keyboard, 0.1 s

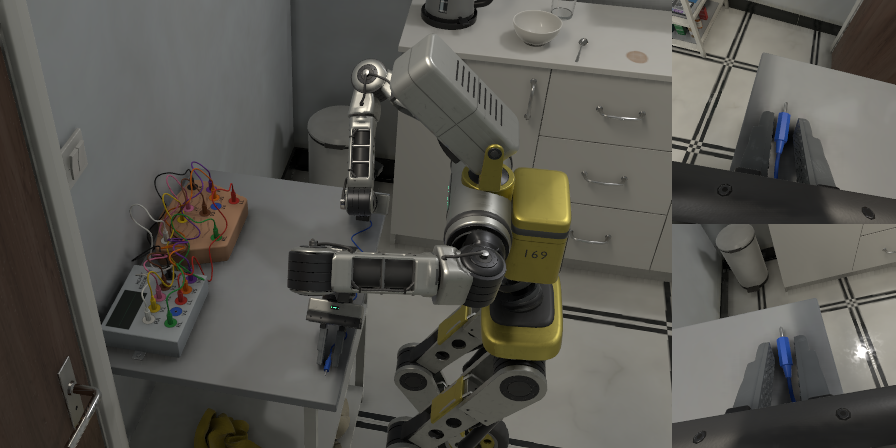R 97 1421 1734, 15 63 76, 98 0 -19, 20. L -2 1421 1224, -15 64 -75, -98 0 20, 20. Base. Camera 1436, 1 65 76, 100 -1 0

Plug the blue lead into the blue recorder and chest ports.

R> x20 L> x20
